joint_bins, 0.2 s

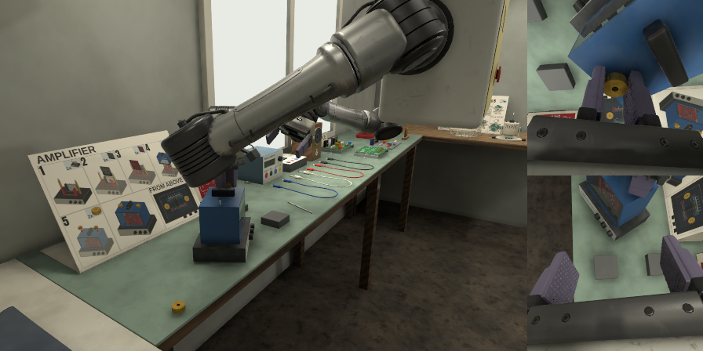R joints 34 39 -55 124 66 -53 143, 404 -30 993, 14 80 -58, 96 4 29, 94. L joints 52 35 -70 103 60 -94 47, 481 149 908, 0 0 -100, 26 96 0, 24. Torso joints 405. Base. Camera -113 850 1209, 53 -79 -29, -83 -56 0

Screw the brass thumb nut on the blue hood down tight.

128 128 128 128 128 128 128 255 136 130 117 128 133 135 48 0 128 128 128 128
